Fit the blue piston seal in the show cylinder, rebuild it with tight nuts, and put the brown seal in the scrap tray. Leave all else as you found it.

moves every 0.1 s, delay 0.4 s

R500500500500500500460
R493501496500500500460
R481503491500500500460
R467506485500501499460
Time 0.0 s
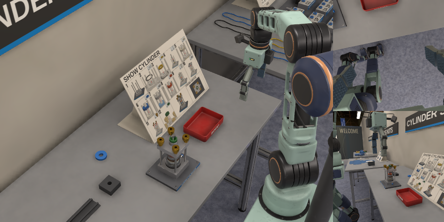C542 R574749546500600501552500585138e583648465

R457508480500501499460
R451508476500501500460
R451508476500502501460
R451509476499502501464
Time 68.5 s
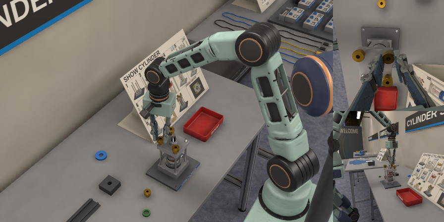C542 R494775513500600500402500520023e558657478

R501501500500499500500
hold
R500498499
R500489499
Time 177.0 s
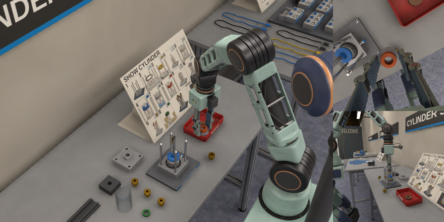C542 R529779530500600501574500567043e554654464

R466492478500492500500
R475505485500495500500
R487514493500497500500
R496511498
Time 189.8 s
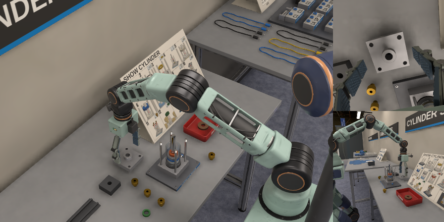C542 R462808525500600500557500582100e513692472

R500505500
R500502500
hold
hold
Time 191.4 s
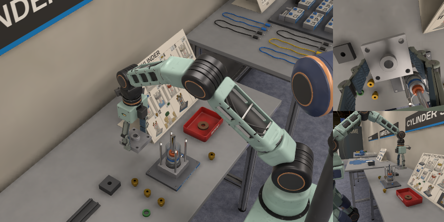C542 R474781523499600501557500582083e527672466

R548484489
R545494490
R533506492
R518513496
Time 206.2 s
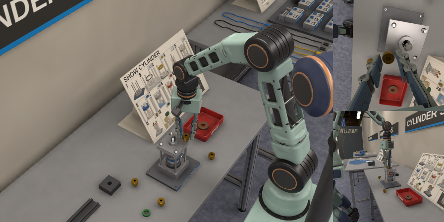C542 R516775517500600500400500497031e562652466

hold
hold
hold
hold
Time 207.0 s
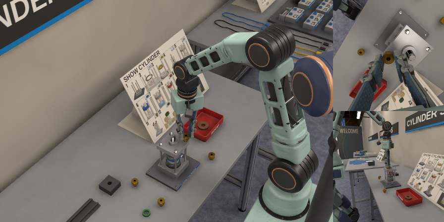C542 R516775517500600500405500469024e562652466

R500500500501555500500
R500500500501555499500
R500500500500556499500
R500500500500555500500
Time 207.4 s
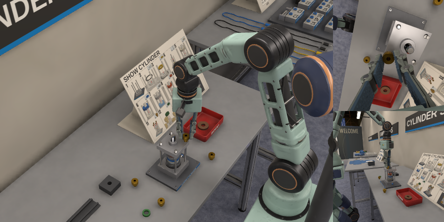C542 R516775517500600499401500512024e561652466

R500500500501555500500
R500500501501554500500
R500500501501555500500
R500500501501554500500
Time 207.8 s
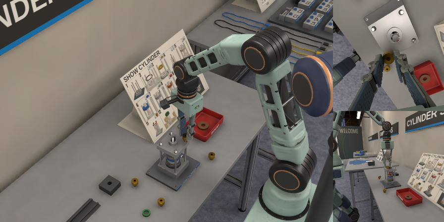C542 R516776517500600500451500587024e559652463

R500500501501554500500e491502492
R500500501501555500500
R500500501502555499500
R500500501502556499500
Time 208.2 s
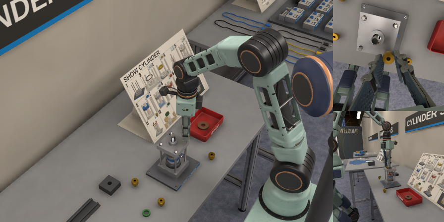C542 R516776517500600500530501595024e556653461

R500500501501555500500
R500500501501554500500
R500500500502554500500
R500500500502554500500
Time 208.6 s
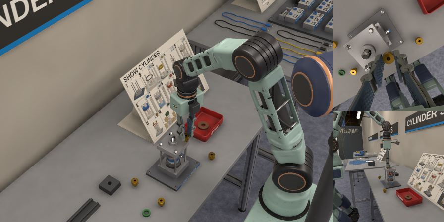C542 R516776517500600500586500551024e553653459

R500499501501554500500e486505488
R500499501500556500500
R500499500501555500500
R500499500501554500500
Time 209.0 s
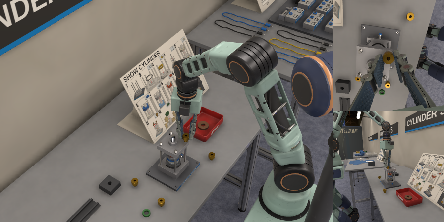C542 R516776517500600500596500471024e550654455

R500499500501554500500
R500499500502555500500
R500499500502551500500
R500499500501531500500
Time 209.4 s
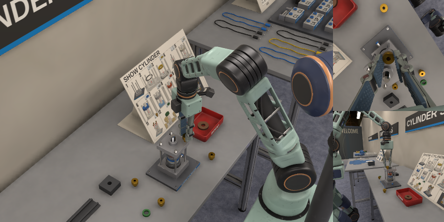C542 R516776517500600499543499410024e544657451

R500499500501512500500
hold
hold
hold
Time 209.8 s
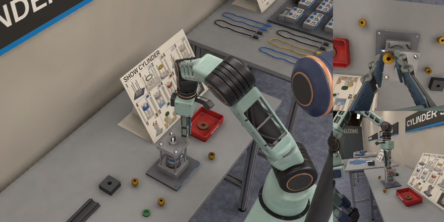C542 R516776517500600499469499405024e537661445

hold
hold
R500498500
hold
hold
R500498500501500500510
R500498500501500500507
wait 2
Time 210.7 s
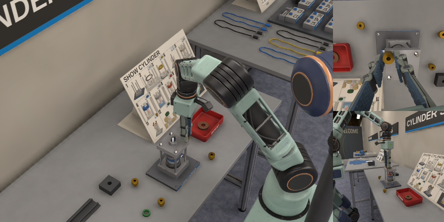C542 R516776517500600499464499407023e536662445

R500501500500487499500
R500501500499465499500
R500500500499450500500e515491512
R501500500499446500500
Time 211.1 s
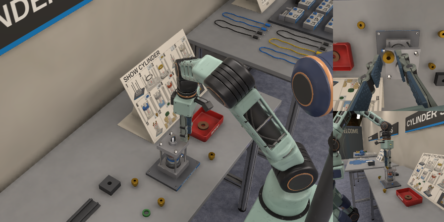C542 R516776517500600500465500407031e536661444

R501500500499445499500
R500500501499446499500
R500500501499445500500
R500500500499445500500
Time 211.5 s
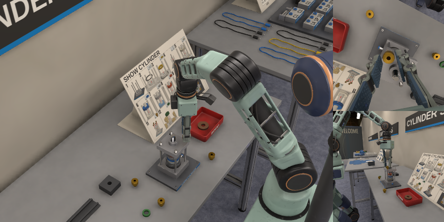C542 R516776517500600500519500402031e540659447

R500500499499446500500
R500500500499445500500
R501499501499446500500
R500500500499445500500e508498506
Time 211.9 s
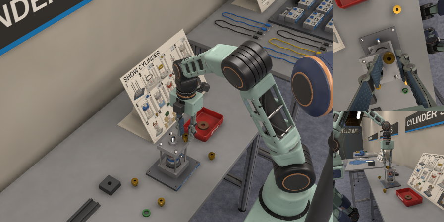C542 R516776517501600500590499456031e548655454

R500500500499445500500
R500500500499446500500
R500500500499446500500
R500500500500446500500
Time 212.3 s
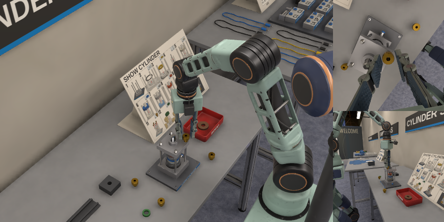C542 R516776517500600500593500537031e553654458

R500500500500445500500
R500500500499446500500
R500500500499445500500
R500500500499446500500e503499503
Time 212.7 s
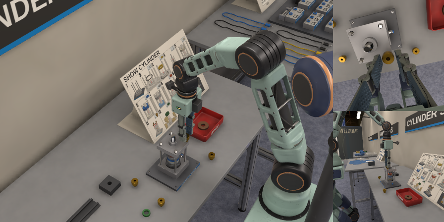C542 R516776517500600500535500594031e556653461

R500500499499445500500
R499500499499445500500
R500500500500446500500
R500499500500445501500
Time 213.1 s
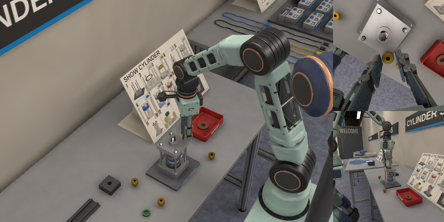C542 R516775517500600500456500590031e559652463

R500499500499458500500
R500500500500480500500
hold
hold
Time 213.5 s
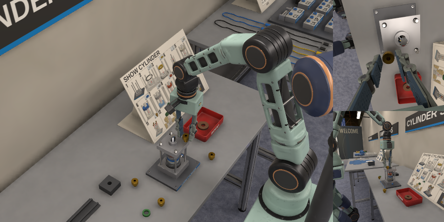C542 R516775517500600500407500537031e560652465

hold
R500500500500501500485
hold
hold
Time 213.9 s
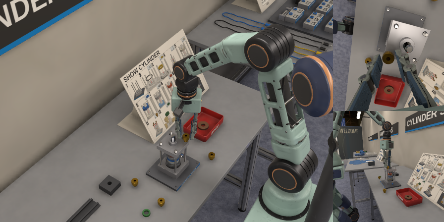C542 R516775517500600500400500509031e561652466

hold
hold
hold
R500500500500503500490
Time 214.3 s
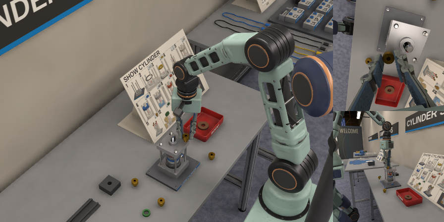C542 R516775517500600500401500510024e562652466

R500500500500523500500
R500500501500544500500
R500500501500553500500
R500500501501553500500
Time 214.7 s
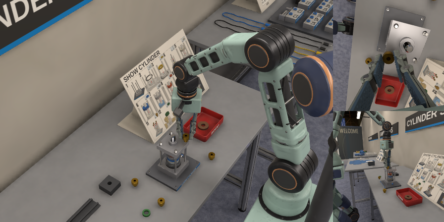C542 R516775517500600500401500512023e561652466

R500500501501554500500
R500500501501555500500e492501493
R500500501501556500500
R500500501501554500500
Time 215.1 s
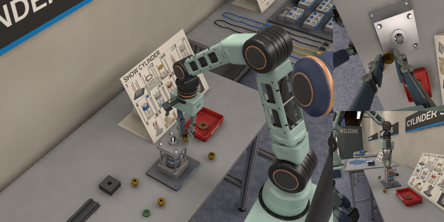C542 R516775517500600500434500575023e560652464

R501500501501554500500
R501500501501555499500
R500500501502555499500
R500500500502555499500
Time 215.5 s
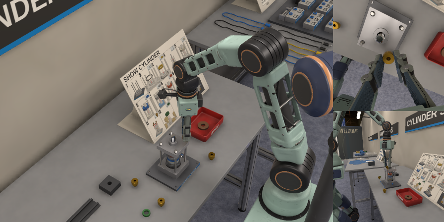C542 R516775517499600499511501599023e557653462

R500500500501555500500
R500500500501554500500
R500500500501556500500e488504490
R500500500501555500500
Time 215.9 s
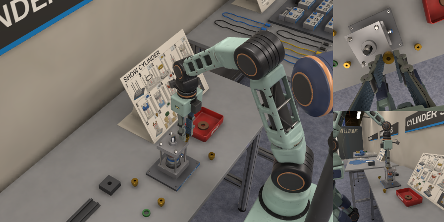C542 R516776517500600500574500567023e555653460

R500500500501555500500
R500500500501554500500
R500500500501555500500
R500500500501554500500
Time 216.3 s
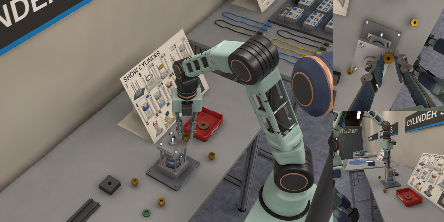C542 R516776517500600500598500480023e550654455

R500500500501555501500
R500500500502556501500e483509484
R500500500502554500500
R499500500501550499500
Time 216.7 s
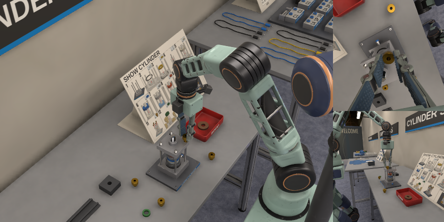C542 R516776517501600499561499421023e546656452

R499500500501531500500
R499500500501511500500
hold
hold
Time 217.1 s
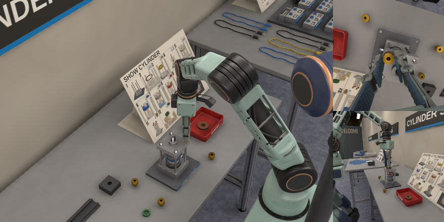C542 R517776517500600499482499402023e539660447

R500500500501499500510
R499500500501499500508
hold
R500500500
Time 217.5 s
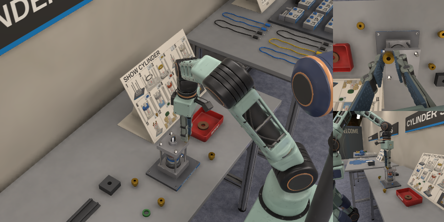C542 R516776517500600499464499407023e535662444

R501500500500496500500
R501500500499477499500
R500500500499456499500
R500500501499447500500
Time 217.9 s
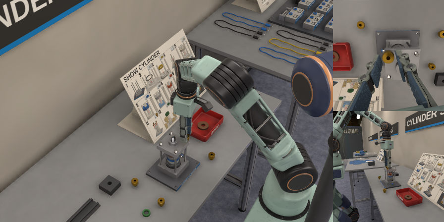C542 R516776517500600500465500406031e536662444

R501500500499445500500
R501500500500446500500
R500500500500445500500
R500500500499446500500
